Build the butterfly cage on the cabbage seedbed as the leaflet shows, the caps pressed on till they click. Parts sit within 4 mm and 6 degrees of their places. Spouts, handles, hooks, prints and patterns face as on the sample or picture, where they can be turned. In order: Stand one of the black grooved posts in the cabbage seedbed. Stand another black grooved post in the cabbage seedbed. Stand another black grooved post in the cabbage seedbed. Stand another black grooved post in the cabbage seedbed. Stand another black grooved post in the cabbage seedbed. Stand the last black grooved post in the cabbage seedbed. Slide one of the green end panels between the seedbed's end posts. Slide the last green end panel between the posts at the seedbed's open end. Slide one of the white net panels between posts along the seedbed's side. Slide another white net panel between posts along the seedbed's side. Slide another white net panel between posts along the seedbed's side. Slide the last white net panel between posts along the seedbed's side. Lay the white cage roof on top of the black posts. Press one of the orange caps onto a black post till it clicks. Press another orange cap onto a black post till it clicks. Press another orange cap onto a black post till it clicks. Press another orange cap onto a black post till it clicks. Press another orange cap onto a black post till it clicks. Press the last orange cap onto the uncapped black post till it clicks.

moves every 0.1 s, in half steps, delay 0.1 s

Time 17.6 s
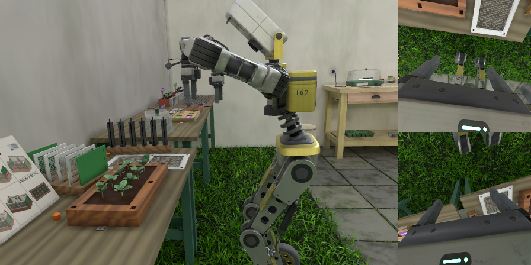C513 R526543602500600500478500402110e555499667 L492532532500600500522500598110e506488462

hold
B502500504
B508500513
B516500526
B524501539
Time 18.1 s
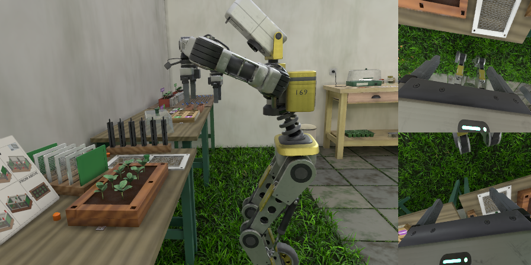C513 R523543601500600500481500402110e552499667 L491531530500600500520500598110e506489461

B531502551
R497500497 L500500497 B537502561
B542502568
B545503573
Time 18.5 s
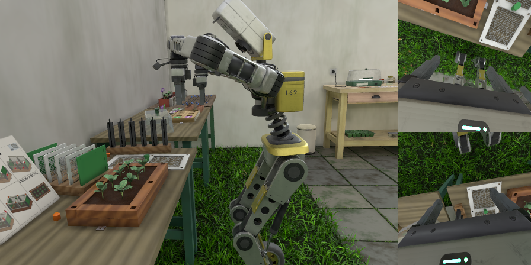C513 R502543591500600500496500400110e523499662 L481532516500600500504500600110e507489452

L499502499 B547503576
B547503578
B545503576
B543504571
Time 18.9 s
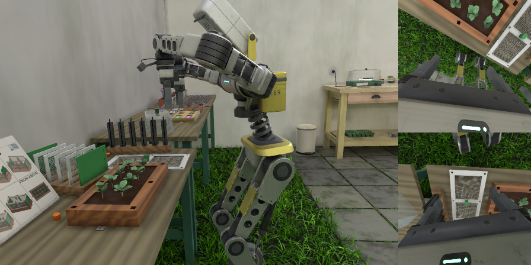C513 R474543572500600500519500402110e479499646 L471532494500600500481500598110e511489437

B539503564
B534502556
B527501546
L501498501 B520501534
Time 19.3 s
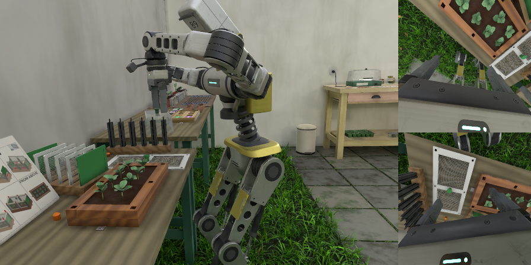C513 R456543552500600500537500407110e446499624 L467532475500600500464500593110e517489426

R501500501 L501498501 B512500521
L500498503
R501500504
hold
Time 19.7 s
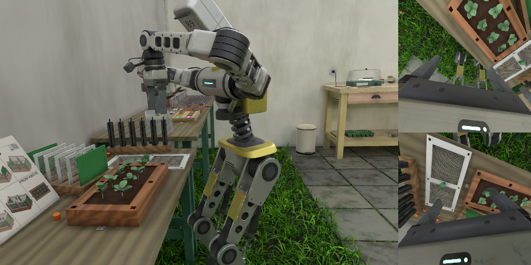C513 R451543545500600500542500409110e435499615 L466532469500600500459500591110e520489422

hold
hold
hold
R500500503500500500493
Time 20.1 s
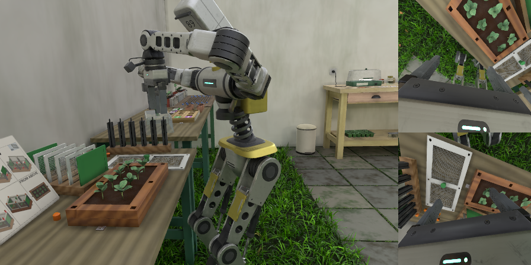C513 R452543546500600500541500409110e435499615 L466532470500600500459500591110e519489422

R501502516500502500500
R500506533500506497479
R500510564500512494500
R500514591500516494479
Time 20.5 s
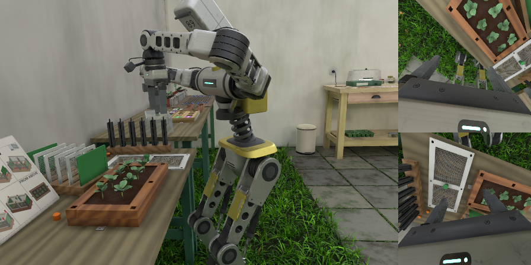C513 R451544551501600500539500408083e436500619 L466532470500600500459500591110e519489422

R501514606500518494500
R501516612502520493487
R500518613502520490500
R500516613503520492495
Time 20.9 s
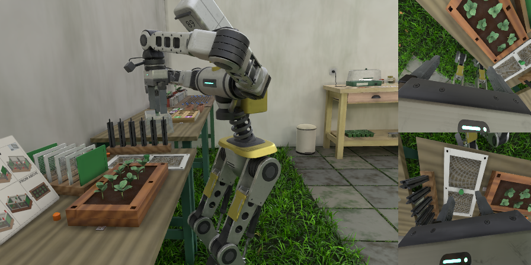C513 R451547573506600500525498403049e451508641 L466532470500600500459500591110e519489422

R500516613502520493500
R500516613502520493500
R498518612503520492500e611530539
R500520608504518493500e597524524
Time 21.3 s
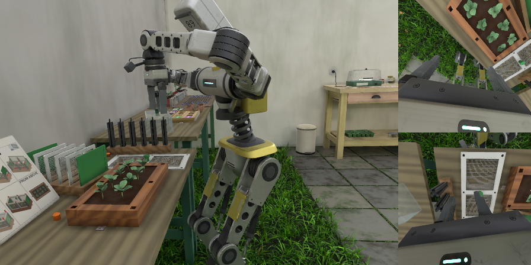C513 R451551597512599499511497401044e477515657 L466532470500600500459500591110e519489422

R499526598504516493500e590500520
R499530586503514494500e580474512
R500530561503510497500e554468504 Le500500500
R498526532503506500500
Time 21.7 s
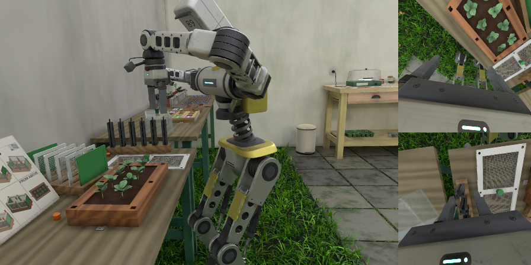C513 R451556617517599499499499400044e496515662 L466531470500600500459500591110e519488422

R498516513
R498508504
hold
hold
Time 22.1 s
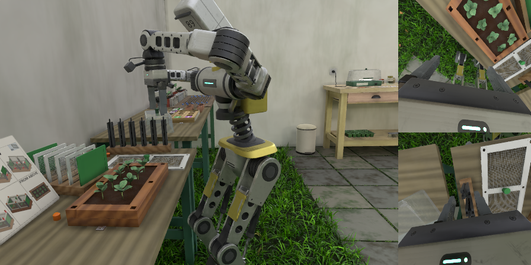C513 R451560620517599499498500400044e500513662 L466532470500600500459500591110e519489422

hold
R500510500501502499500
R501522499
R501538499
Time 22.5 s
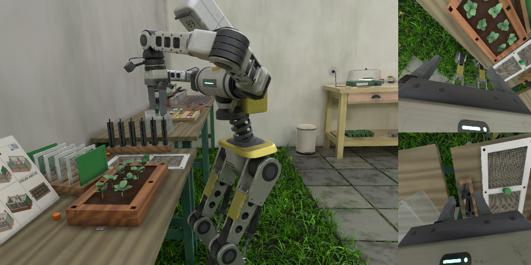C513 R451561620517598500497500400044e500513662 L466532470500600500459500591110e519489422

R503552500500502500500
R503558500
R500554500
R499542499
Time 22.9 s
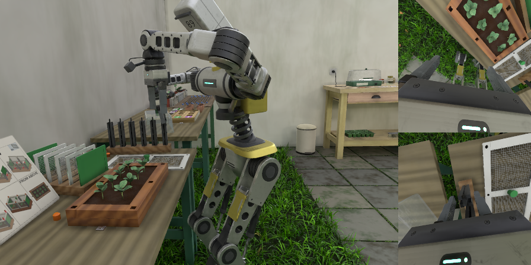C513 R452572620518598500496501400044e500512662 L466532470500600500459500591110e519489422

R500530500
hold
R500504500
hold
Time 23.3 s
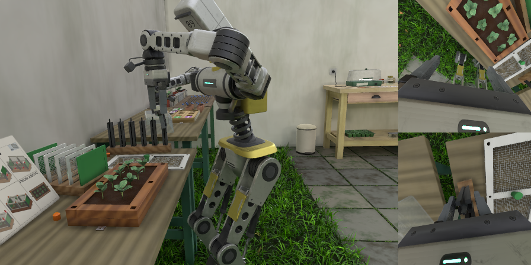C513 R452577620518598500496501400044e499511662 L466532470500600500459500591110e519489422

R500500500500500500460
R500500500500500500460
R500500500500500500467
hold
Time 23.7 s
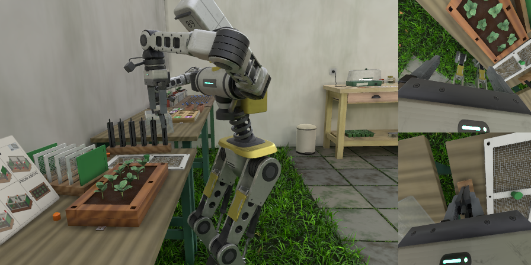C513 R452577620518598500496501400026e499511662 L466532470500600500459500591110e519489422

hold
hold
R500486500
R500470500e506508500
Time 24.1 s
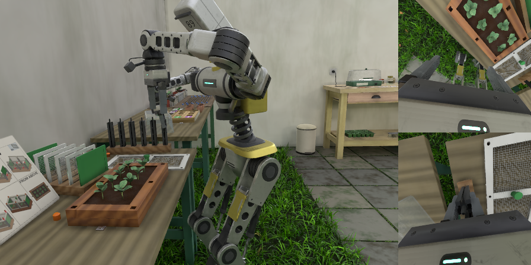C513 R452577620518598500496501400026e499511662 L466532470500600500459500591110e519489422

R500454500
R497446497500502500500
R485444478500508500500
R472450455499516499500
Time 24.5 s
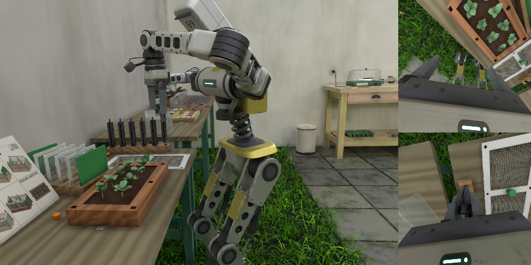C513 R451567619517598500495501400026e500512662 L466532470500600500459500591110e519489422

R457464431499526499500
R444476415500534500500
R439486406500536500500
R438492405500536500500
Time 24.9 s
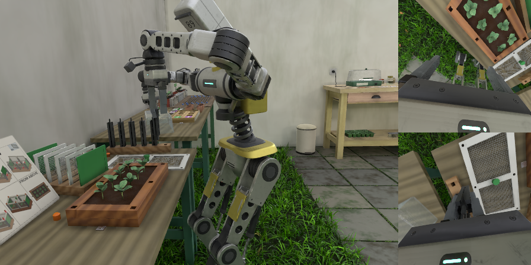C513 R441560604517598496475501403026e484513659 L466532470500600500459500591110e519489422

R441494405500538500500
R441492405499538501500
R441492405499538501500e413500442
R442492404499538501500e418496437
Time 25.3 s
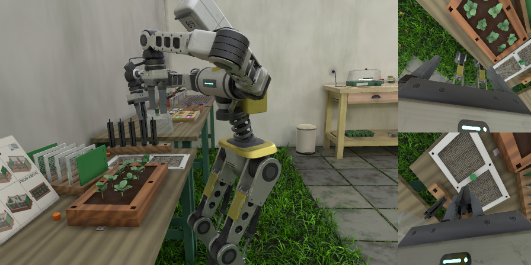C513 R429558583516598492450501414026e461515649 L466532470500600500459500591110e519489422

R446494402499538501500e424498431
R452494400500538500500e431500427 Le501504501
R456492398500538500500
R462490396499538501500
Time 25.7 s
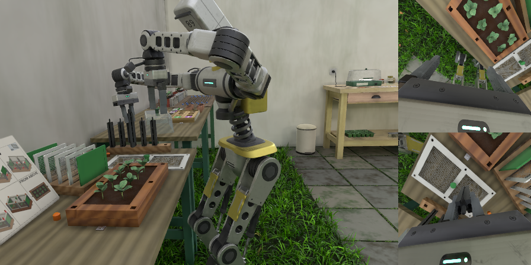C513 R418557562513598488428501431026e445514634 L466532470500600500459500591110e519488422

R468492393499538501500
R472492392499536501500
R478494392501536501500
R481492392501538501500
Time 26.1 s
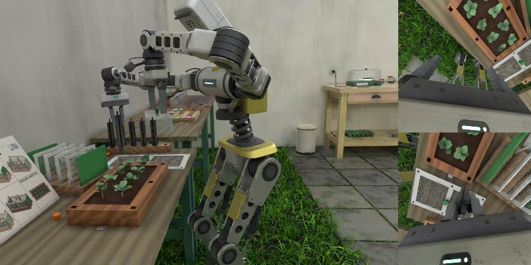C513 R411555539509598484412501453026e434514616 L466532470500600500459500591110e519488422

R485492391499538501500
R488492391499536501500
R489494389499536501500
R489494389499536501500
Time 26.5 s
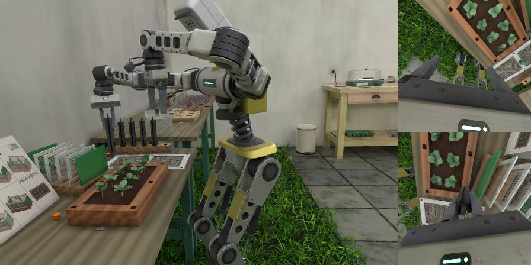C513 R408554516505598483402501478026e428512595 L466532470500600500459500591110e519488422

R489500395499536501500
R489510403500534500500
R490528416499528501500
R492542433499522501500
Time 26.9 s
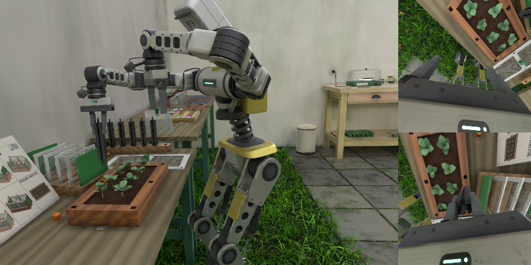C513 R406555494500598482400501504026e429511573 L466532470500600500459500591110e519488422

R495544460500514500500
R496534484500506500500
R497520497
hold
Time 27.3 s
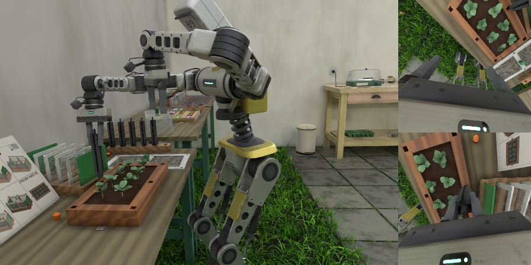C513 R405563486498598482401500512026e432514563 L466532470500600500459500591110e519488422

R500502500
hold
hold
R501500501
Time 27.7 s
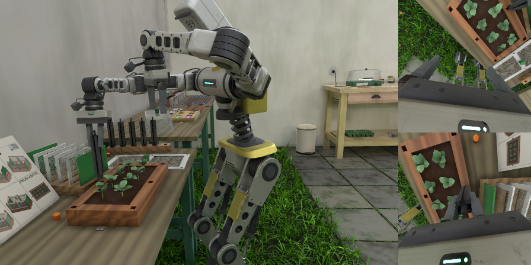C513 R405564486498598482401500512026e432514563 L466532470500600500459500591110e519488422

hold
hold
R500508500
R500516500
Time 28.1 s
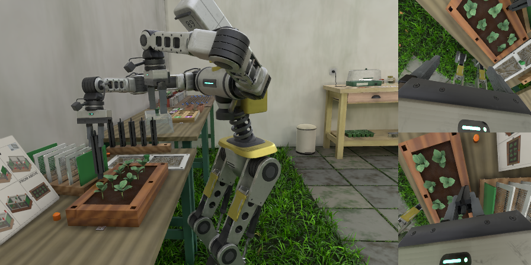C513 R405564486498598482401500512026e432515563 L466532470500600500459500591110e519488422

R500520500
R500518500
R501520501
R501522501
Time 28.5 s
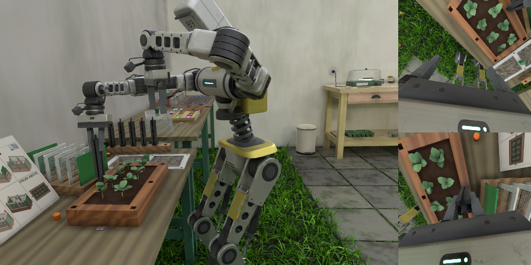C513 R406568486498598482401500512026e432516563 L466532470500600500459500591110e519488422

R500528500
R500538500
R500542500
R500542500
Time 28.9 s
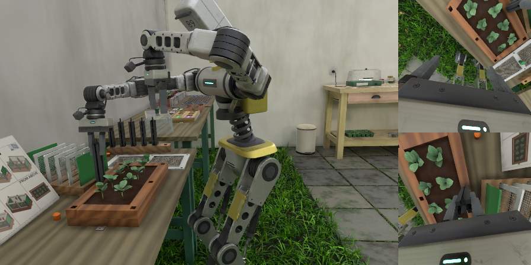C513 R406573486498598482401500512026e432518564 L466532470500600500459500591110e519488422

R500540500
R501548501
hold
R500546503
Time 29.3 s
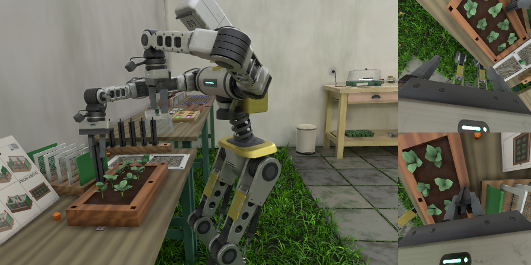C513 R406574486498598481401500512026e432520563 L467531470500600500459500591110e519488422

hold
hold
R501522504
R501506504504500499517
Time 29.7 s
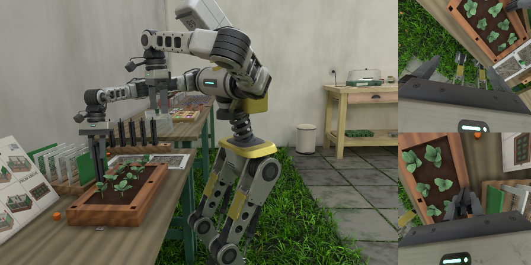C513 R405575486498598480401500512026e432520564 L467531470500600500459500591110e519488422

R501502504
R501500501
hold
hold
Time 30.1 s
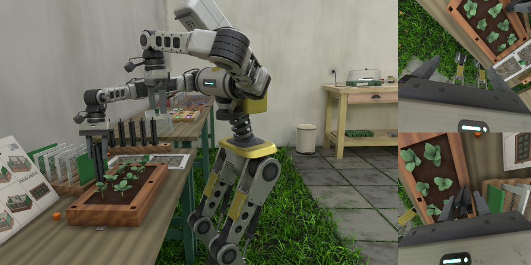C513 R406575486498598482401501512043e432520564 L466531470500600500459500591110e519488422

hold
R500486500
R500470500
R500454500
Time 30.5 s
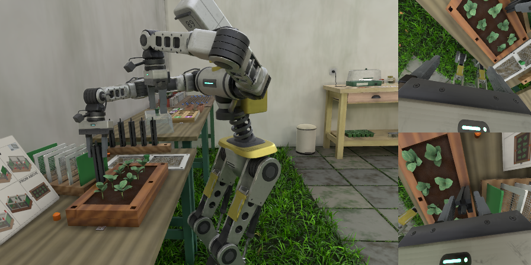C513 R406573486498598482401500512043e432519563 L466532470500600500459500591110e519488422

R501448501
R500442500
R501444507
R506450533503500500500
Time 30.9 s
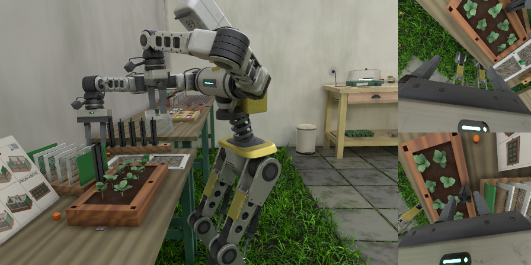C513 R406561486498598482401500512043e432514563 L466532470500600500459500591110e519488422

R514460564e484474567
R521474590503500500500
R525488603504500499500
R527498607
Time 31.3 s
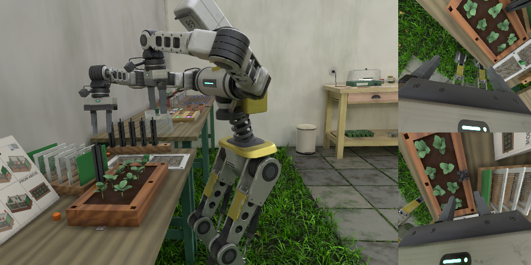C513 R409554501498599484401500512043e429509576 L466532470500600500459500591110e519488422

R525500608504500499500
R527502610506502497500
R527502610506500497500
R525502608506500497500
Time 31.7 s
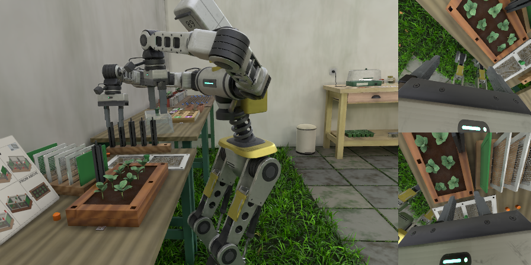C513 R414553524498599487401500513043e429509598 L466532470500600500459500591110e519488422

R525502608
R527502610504500499500
R527504610506500497500
R525502608506500497500
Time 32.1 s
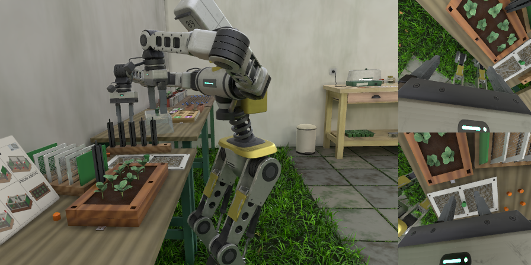C513 R420554547499599490401500513043e435511619 L466532470500600500459500591110e519488422

R524502607504500499500
R525502608504500499500
R525502608506500500500
R525500608506500500500
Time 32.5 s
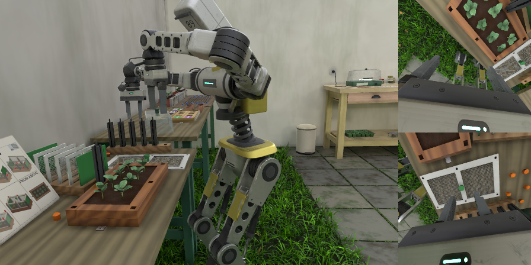C513 R425554570499600493401500513043e448512638 L466532470500600500459500591110e519488422

R524500607504502499500
R525500608506502497500
R524502607506500497500
R524502604504500499500
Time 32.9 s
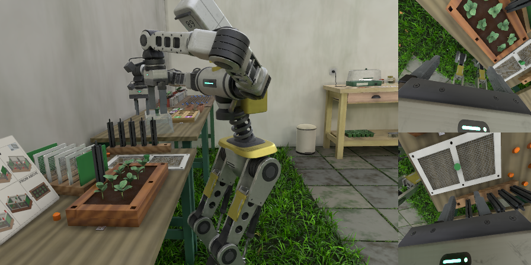C513 R430554593500600496401500514043e467513653 L466532470500600500459500591110e519488422

R524506601504500499500e591512532 Le501500499
R523512594506500500500
R519518584
R512522557
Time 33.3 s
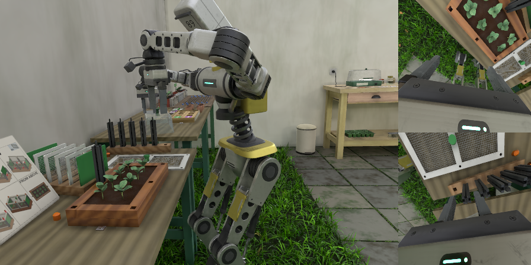C513 R435556614500600499401500514043e486515660 L466532470500600500459500591110e520488422

R506522530
R502514511503500500500
R501506504
R500502500
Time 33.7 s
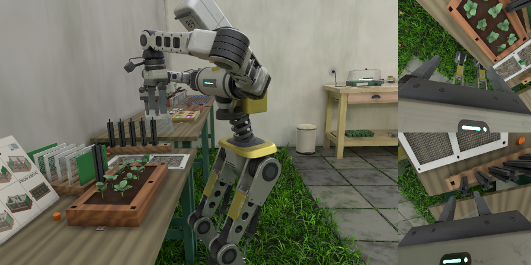C513 R436559620500600500401500514043e494516661 L466532470500600500459500591110e519488422

hold
hold
hold
R500510500
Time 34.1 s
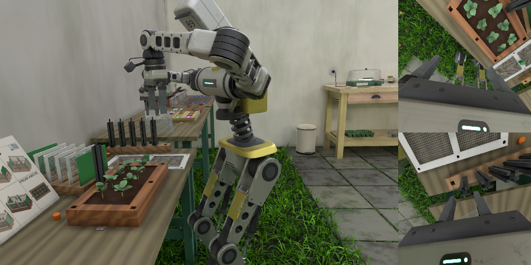C513 R436560620500600500401500514043e494515661 L466532470500600500459500591110e519488422

R497524500
R497540500
R500552500
R500556500
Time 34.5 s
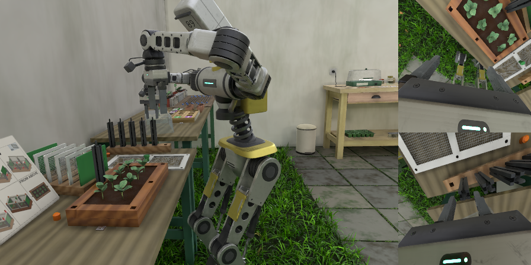C513 R436564620500600500401500514043e495515661 L466532470500600500459500591110e519488422

R500554500500502500500e499502501
R500544500e496504501
R500530500500500500500e496502501
R500514500
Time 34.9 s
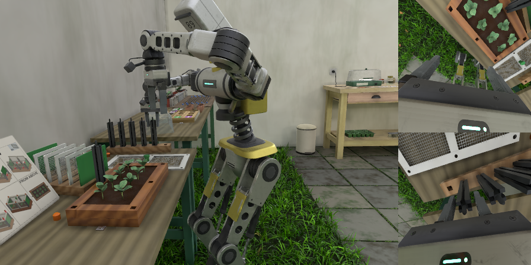C513 R436576620500600500401500515043e494515661 L466532470500600500459500591110e519489422

hold
hold
R500500500500500500460
R500500500500500500460
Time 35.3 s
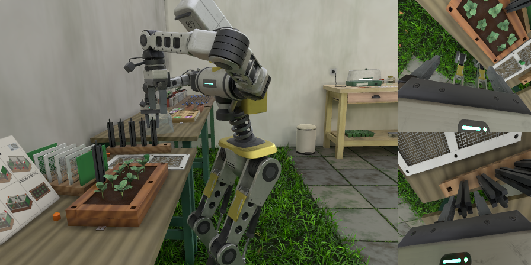C513 R436577620500600500401500514043e494515661 L466532470500600500459500591110e519488422

R500500500500500500460
hold
hold
hold
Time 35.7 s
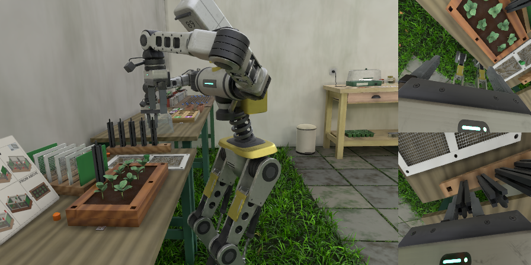C513 R436577620500600500401500514026e494515661 L466532470500600500459500591110e519488422

R500484500
R500468500
R500454500
R500444497
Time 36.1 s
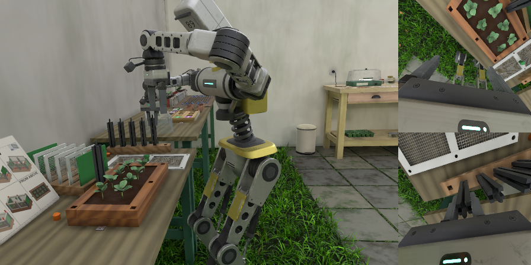C513 R436573620500600500401500514026e495515661 L466532470500600500459500591110e519488422

R505432485
R508428465
R515440437
R520456410
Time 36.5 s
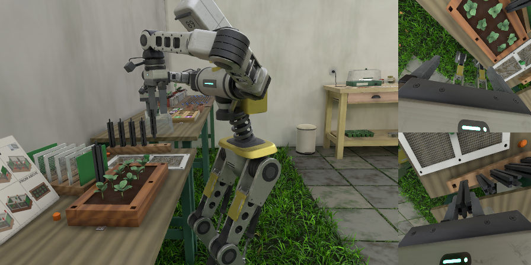C513 R437559615500600500401500514026e493515661 L466532470500600500459500591110e519488422

R524476395
R526488390
R526494390499498499500
R527496389
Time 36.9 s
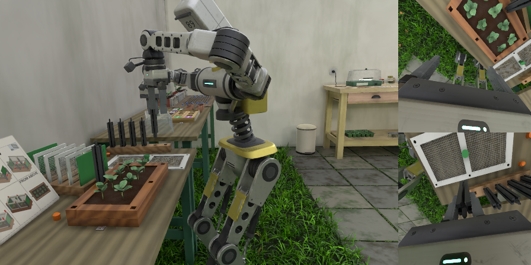C513 R442554593500600501401500514026e476514657 L466532470500600500459500591110e519488422

R526498388e390484433 Le500498500
R527498389
R524496392
R526498390
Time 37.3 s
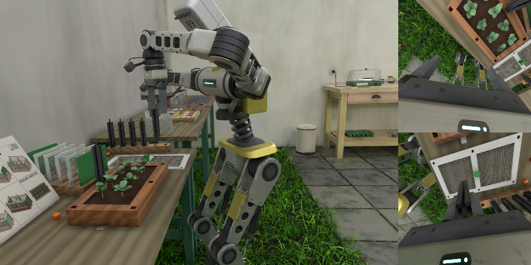C513 R448554569500600501401500513026e453511643 L466532470500600500459500591110e519488422

R524496389
R526498390499498501500
R524504395
R524514400e461490389
